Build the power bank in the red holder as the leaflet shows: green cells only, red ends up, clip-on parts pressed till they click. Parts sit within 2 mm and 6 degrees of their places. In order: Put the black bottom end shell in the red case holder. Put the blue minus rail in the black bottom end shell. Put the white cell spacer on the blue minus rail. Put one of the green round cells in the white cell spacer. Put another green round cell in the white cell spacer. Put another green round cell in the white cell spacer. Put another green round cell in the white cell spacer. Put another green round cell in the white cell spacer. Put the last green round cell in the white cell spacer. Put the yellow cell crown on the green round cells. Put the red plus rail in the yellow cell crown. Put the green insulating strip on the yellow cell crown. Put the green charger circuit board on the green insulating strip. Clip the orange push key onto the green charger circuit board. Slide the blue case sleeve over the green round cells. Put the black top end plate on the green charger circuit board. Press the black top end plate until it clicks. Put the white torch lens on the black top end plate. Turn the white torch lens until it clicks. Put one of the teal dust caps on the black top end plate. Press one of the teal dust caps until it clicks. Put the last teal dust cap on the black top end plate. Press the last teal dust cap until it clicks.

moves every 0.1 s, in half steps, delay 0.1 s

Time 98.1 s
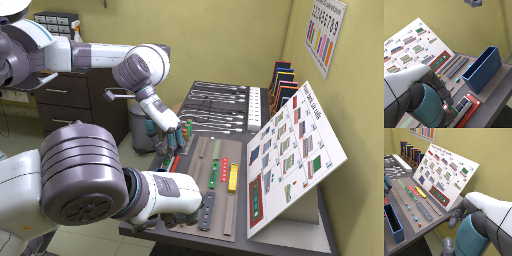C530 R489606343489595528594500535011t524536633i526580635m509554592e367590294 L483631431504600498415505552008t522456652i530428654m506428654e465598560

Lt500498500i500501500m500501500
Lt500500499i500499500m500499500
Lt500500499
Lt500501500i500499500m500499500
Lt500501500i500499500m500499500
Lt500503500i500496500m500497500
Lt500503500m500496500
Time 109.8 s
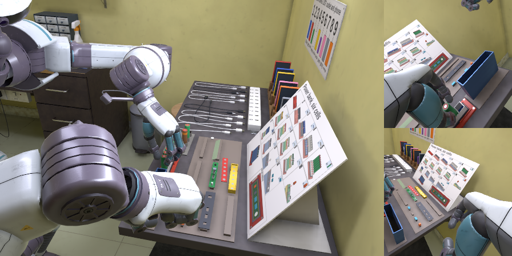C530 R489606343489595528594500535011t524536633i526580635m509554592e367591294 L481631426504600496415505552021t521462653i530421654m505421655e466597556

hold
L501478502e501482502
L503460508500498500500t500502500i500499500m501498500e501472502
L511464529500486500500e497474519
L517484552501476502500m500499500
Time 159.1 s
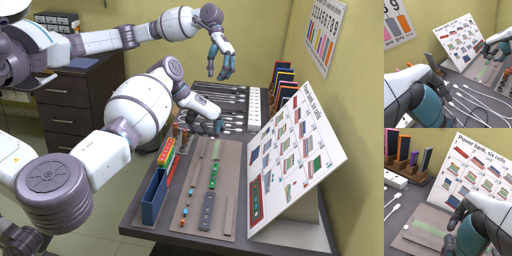C530 R517630456507599511596496472000t524543632i527573635m508554592e440600354 L527607540478595479427499568030t521467653i530416655m506417654e423590612

R534558520m500500501
R516554509
R507540503
R503522500
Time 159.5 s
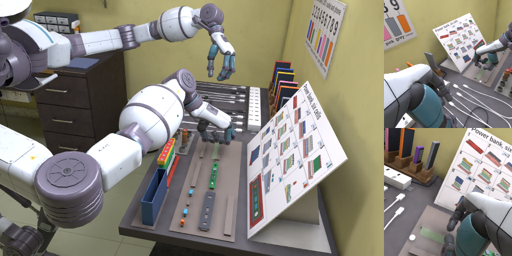C530 R525641461508599511596495472000t524544633i527573636m508554593e442605360 L527608540478595479427499568030t521467653i530416655m506417654e423590612

R500506500
hold
hold
R497502500500500497500
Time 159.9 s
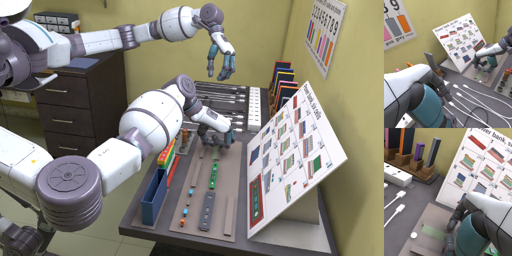C530 R525644461509599511596495472000t524543633i527573636m508554593e442607360 L527607540478595479427499568030t521467653i530416655m506417654e423590612

R496504501499500496500
R493506500498500494500
R494504502
R496506501
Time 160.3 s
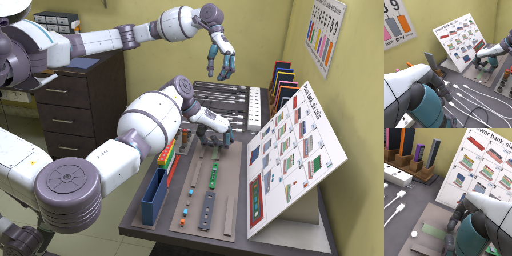C530 R525644461512599510596492472000t524543633i527573636m508554593e442608359 L527607540478595479427499568030t521467653i530416655m506417654e423590612

R500506500
R500506500
hold
hold
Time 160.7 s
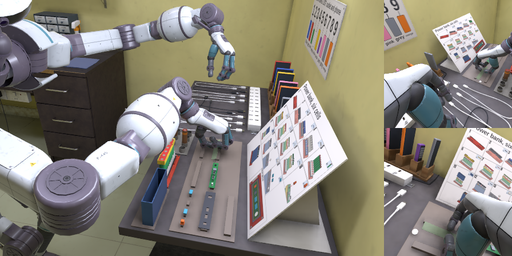C530 R524645461512599510595491472000t524543633i527573636m508554593e441609359 L527607540478595479427499568030t521467653i530416655m506417654e423590612

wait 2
R500500500501500502500
R500500500501500504500
hold
R500500500501498504500
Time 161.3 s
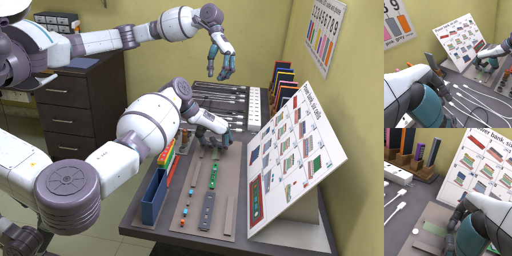C530 R524645461511599511596493472000t524543633i527573636m508554593e441609359 L527607540478595479427499568030t521467653i530416655m506417654e423590612

hold
R499500498502500503500
R497500500502500503500
hold
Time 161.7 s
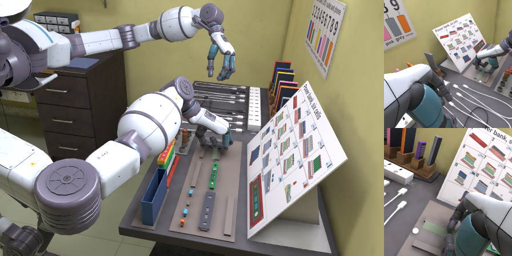C530 R524645461508599511596495472000t524543633i527573636m508554593e441609359 L527607540478595479427499568030t521467653i530416655m506417654e423590612

R500500500500500503500
R498500501500500503500
R494496502e502492499
R494488502e500488497
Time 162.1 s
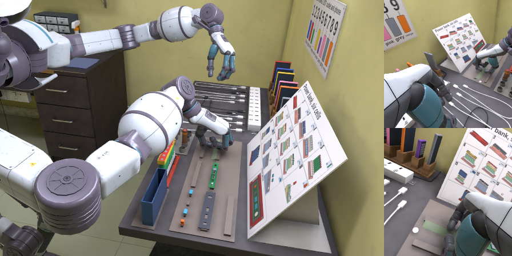C530 R523645461506599512596497472000t524543633i527573636m508554593e441609360 L527607540478595479427499568030t521467653i530416655m506417654e423590612

R497480500e502486499
R500484500
hold
hold
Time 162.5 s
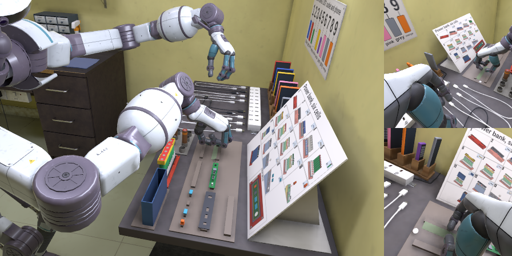C530 R523643461506599512596497472000t524543633i527573636m508554593e442606359 L527607540478595479427499568030t521467653i530416655m506417654e423590612

hold
R509506499502500503500
R515514497502498506500
R512518496
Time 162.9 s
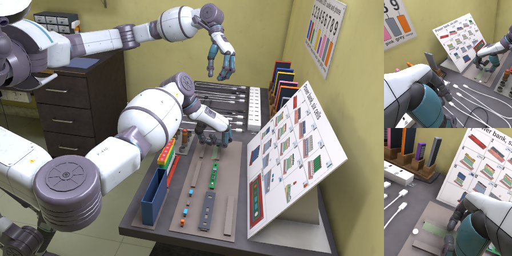C530 R523643461505599512596498472000t524543633i527573636m508554593e442606360 L527607540478595479427499568030t521467653i530416655m506417654e423590612

R506516498501500502500
hold
hold
hold
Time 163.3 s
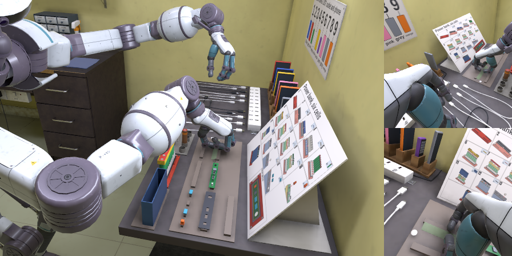C530 R525646460503599513596501473000t524543633i527573636m508554593e442608360 L527607540478595479427499568030t521467653i530416655m506417654e423590612

R500502500
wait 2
R494502502
R490502502
R490500502
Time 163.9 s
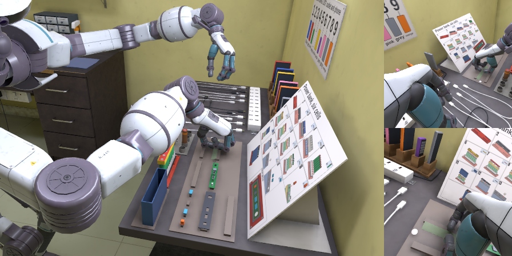C530 R524646461503599513596500473000t524543633i527574636m508554593e442608360 L527607540478595479427499568030t521467653i530416655m506417654e423590612

R490498502
R494488502
R498480501
R500482500
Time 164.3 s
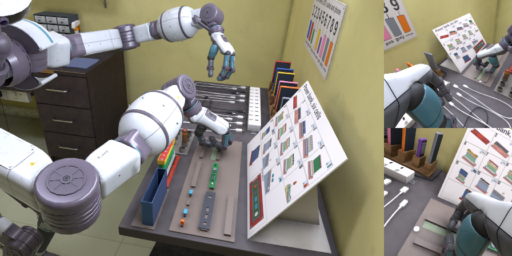C530 R523644461503599513596500473000t524543633i527574636m508554593e441608360 L527608540478595479427499568030t521467653i530416655m506417654e423590612

hold
hold
hold
R502500503500486500500t500497500i500503500e499490491
R504498509498472501500t500494500i499505500
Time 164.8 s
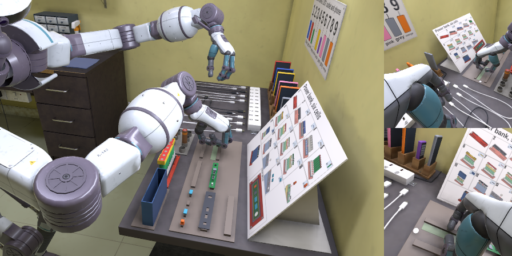C530 R523643461503599513596501473000t524543633i527574636m508554593e442607360 L527607540478595479427499568030t521467653i530416655m506417654e423590612

R506496513500456503500
R509496516500444503500t500497500
R510498515500436503500
R509498516500434503500e498492494
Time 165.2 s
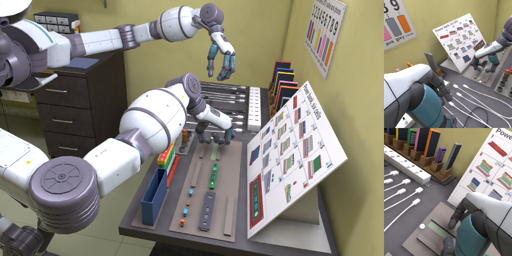C530 R523642464498599512600502502008t524538633i526578636m508554593e441606357 L527607540478595479427499568030t521467653i530416655m506417654e423590612

R510496518501432504500
R511494519501432504500
R509496520501434504500
R509498520501434504500
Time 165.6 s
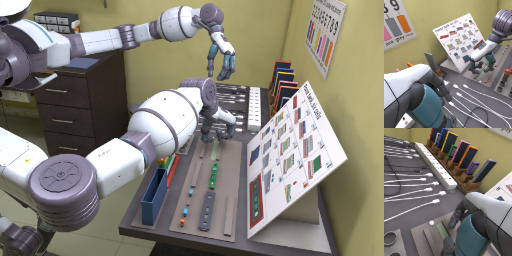C530 R525642467490599507587505549009t524538633i526579636m508554593e442604358 L527607540478595479427499568030t521467653i530416655m506417654e423590612

R509498520501432504500
R508496519498434504500
R506498515498436504500
R505500514498442504500e523490562
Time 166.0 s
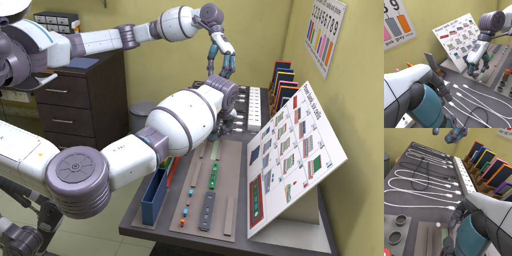C530 R526641471486599500554508584009t524538633i526579636m508554593e446605368 L527607540478595479427499568030t521467653i530416655m506417654e423590612

R505510511500460503500
R505516511498480501500
R502516506
hold
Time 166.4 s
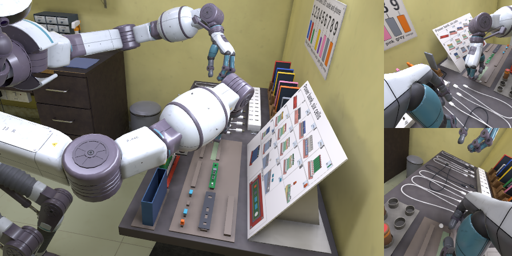C530 R527643474485599495526509596009t524538633i526579636m508554593e449605378 L527608540478595479427499568030t521467653i530416655m506417654e423590612

hold
hold
hold
R500514500
R499524498
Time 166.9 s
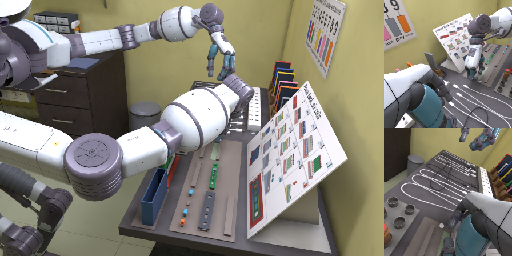C530 R527644474485599494525509596009t524538633i526579636m508554593e449605379 L527607540478595479427499568030t521467653i530416655m506417654e423590612

R498522490
R495508479
R493504473
R494504470
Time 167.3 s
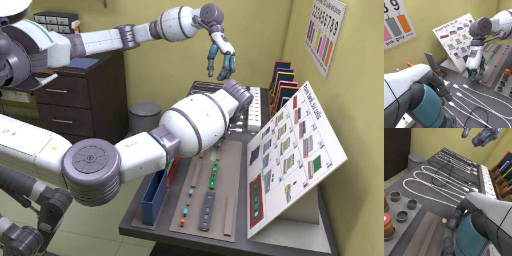C530 R527647471485599494525509596009t524538633i526579636m508554593e448607377 L527607540478595478427499568030t521467653i530416655m506417654e423590612

R496504469
R496504469i500500499e491498472
R496504469i500499499
R496504466
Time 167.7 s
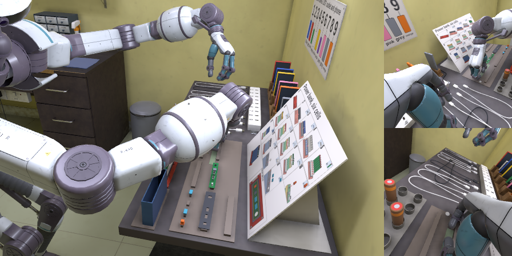C530 R525647466486599495525509596009t524537633i526580635m508554593e446608371 L527607540478595478427499568030t521467653i530416655m506417654e423590612

R494504467
R496504466
R496502469i500498500
R496502473
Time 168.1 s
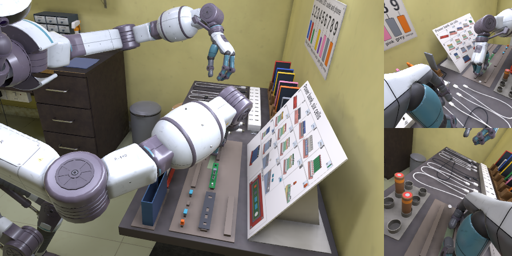C530 R524647459486599495525509596009t524537633i526579635m508554593e444608366 L527607540478595478427499568030t521467653i530416655m506417654e423590612

R499502481
hold
R501496502i499499501
R502488506
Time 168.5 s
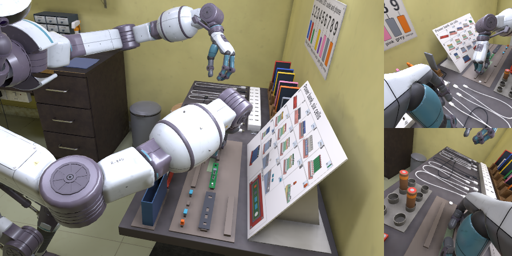C530 R523647456485599495525509596009t524537633i526578635m508554593e443609363 L527607540478595478427499568030t521467653i530416655m506417654e423590612

R503480505
R502478503i500501500
R501484502i500501499
hold
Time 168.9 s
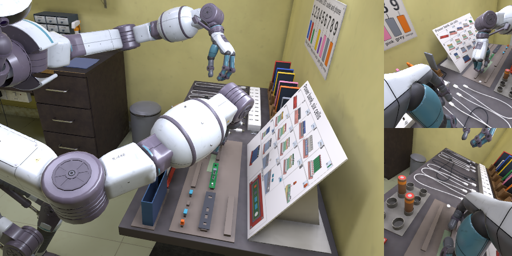C530 R524643457485599494525509596009t524538633i526578636m508554593e444607364 L527607540478595479427499568030t521467653i530416655m506417654e423590612

hold
hold
R498500497502514499500t500496500i500504500e494494480
R496500491502528499500
R493498483502544496500
